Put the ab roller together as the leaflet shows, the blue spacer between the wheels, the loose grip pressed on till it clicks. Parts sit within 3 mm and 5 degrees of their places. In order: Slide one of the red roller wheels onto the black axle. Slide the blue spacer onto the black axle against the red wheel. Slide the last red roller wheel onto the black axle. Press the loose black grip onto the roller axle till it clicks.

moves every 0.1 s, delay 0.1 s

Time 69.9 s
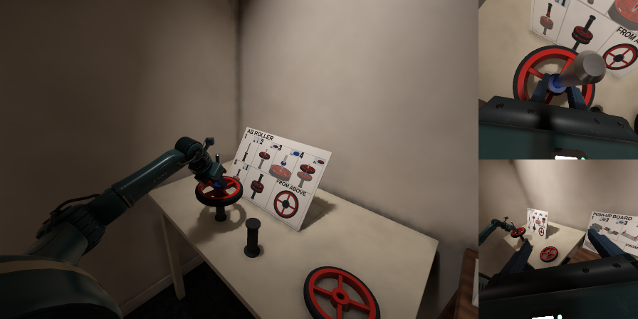C525 R599521244506521598600498494110e617578175 L482602415531582549584500447034e421575331 E533525

hold
hold
hold
L500500500499500500500
hold
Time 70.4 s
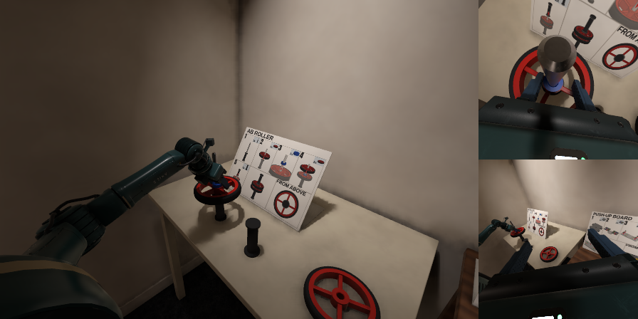C525 R599521244506521598600498494110e617578175 L482602415531582549585500447056e420576330 E533525

L497496496
L492488488
L493480477500501500503
L499479466499504501503e481493491
L511483460499508501492
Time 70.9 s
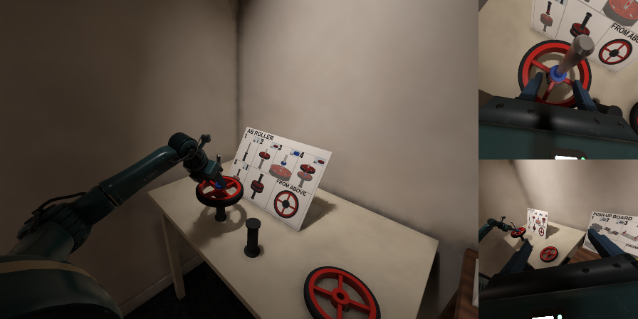C525 R599520244506521598600498494110e617578175 L480596407531582548584500445059e416573328 E533525

L525490456499511502500
L533495455498512502493
L536497455498513502500
L538499456498513503497
L540502458498513503500
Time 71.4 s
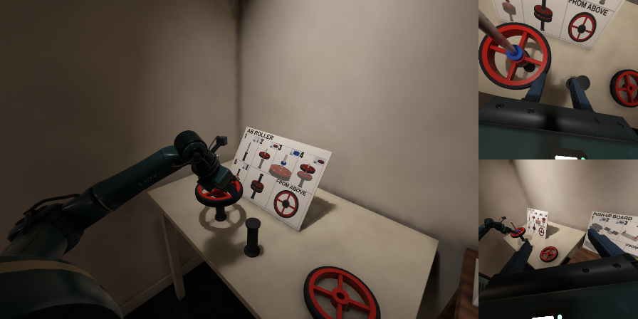C525 R599520244506521598600498494110e617578175 L495592383537584539570502429044e413573327 E533525

L542506463498514502500
L544511467498514502500
L547515471498514502500
L548517476498514502500
L548520481498514502503
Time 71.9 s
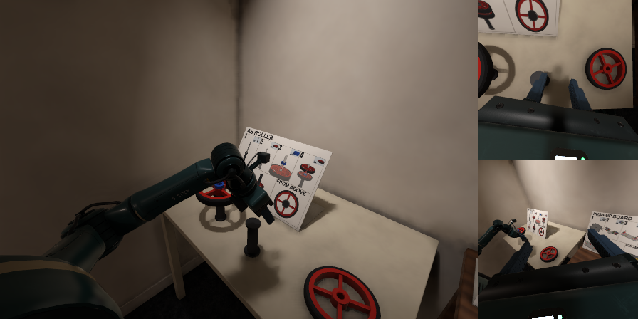C525 R599520244506521598600498494110e617578175 L520597365542587526550502413044e428579332 E533525

L548524485498513503500
L548525488498513502495
L548525489499513502500
L545526490499512502500
L542527491499511501500
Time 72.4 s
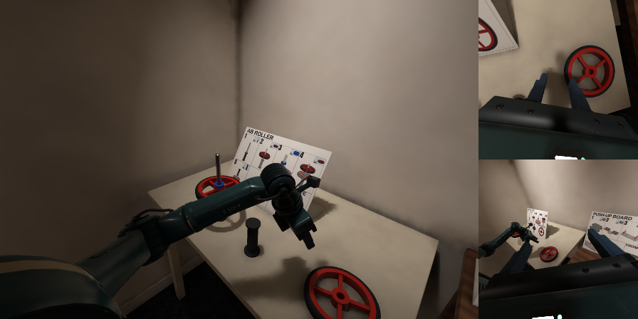C525 R599520244506521597600498494110e617578175 L549612357542590511524501403042e456586335 E533525

L533528494499508501500
L522529498500504500500
L511526501
L504521501
L501513501
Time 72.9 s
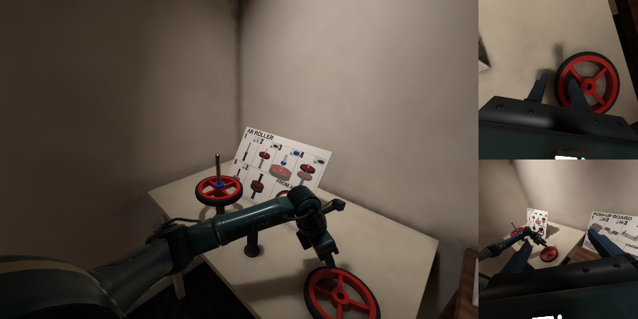C525 R599520244506521597600498494110e617578175 L559625355542591507516500401042e465588332 E533525

L500506500
hold
hold
hold
L502505498500501500500
L503511495500502500500
